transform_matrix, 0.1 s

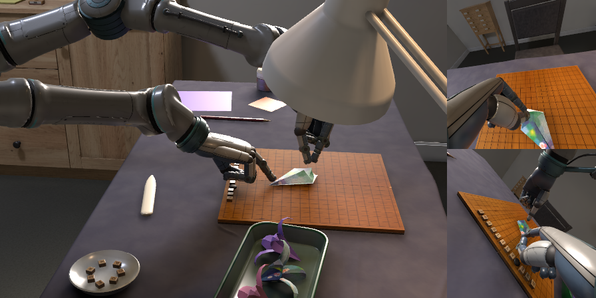R 635 247 749, 22 4 -97, 80 56 21, 0, tips 33 78 94, 29 111 116, 5 29 74, -8 26 69, -19 29 64. L 734 354 790, 6 -42 -91, -76 -61 23, 0, tips 16 -41 123, 17 -53 120, 6 -35 84, -8 -30 73, -17 -31 64. Camera 964 -618 1255, -35 84 -42, 92 39 0
right matrix: -0.552 0.805 0.219 0.635 0.829 0.557 0.043 0.247 -0.087 0.205 -0.975 0.749; gripper: 0.000; thumb: 0.033 0.078 0.094; index: 0.029 0.111 0.116; middle: 0.005 0.029 0.074; ring: -0.008 0.026 0.069; little: -0.019 0.029 0.064
left matrix: 0.647 -0.760 0.058 0.734 -0.674 -0.607 -0.421 0.354 0.356 0.234 -0.905 0.790; gripper: 0.000; thumb: 0.016 -0.041 0.123; index: 0.017 -0.053 0.120; middle: 0.006 -0.035 0.084; ring: -0.008 -0.030 0.073; little: -0.017 -0.031 0.064

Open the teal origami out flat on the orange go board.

right thumb: 0.032 0.078 0.094; ring: -0.008 0.026 0.068; little: -0.018 0.029 0.065
left thumb: 0.015 -0.048 0.120; index: 0.018 -0.049 0.118; middle: 0.006 -0.034 0.082; ring: -0.009 -0.030 0.073; little: -0.017 -0.032 0.067
